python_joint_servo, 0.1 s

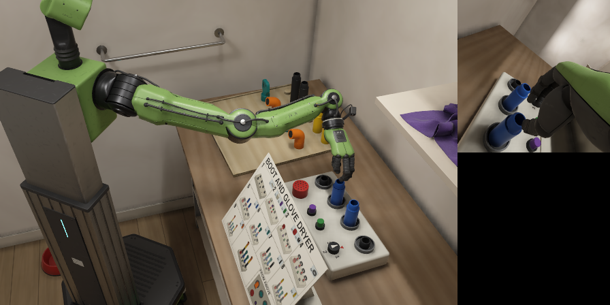R joints 34 69 42 -106 86, 230 -791 185, -23 -8 -97, -78 -58 24, 29, tips 15 25 124, 23 68 125, 7 69 125, -10 40 66. Torso joints 688. Base. Camera -831 -908 1187, 68 31 -67, 41 -91 -2
arm.servo_j([0.588, 1.204, 0.736, -1.844, 1.506])
arm.gripper.move(0.029)
arm.move_thumb(0.015, 0.025, 0.124)
arm.move_index(0.023, 0.068, 0.125)
arm.move_middle(0.007, 0.069, 0.125)
arm.move_ring(-0.010, 0.040, 0.066)
torso.move(0.688)
base.move(0.000, 0.000, 0.000)

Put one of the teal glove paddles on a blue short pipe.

arm.servo_j([0.587, 1.203, 0.738, -1.845, 1.508])
arm.move_thumb(0.015, 0.024, 0.125)
arm.move_index(0.024, 0.070, 0.126)
arm.move_middle(0.006, 0.069, 0.125)
base.move(0.000, 0.000, 0.010)
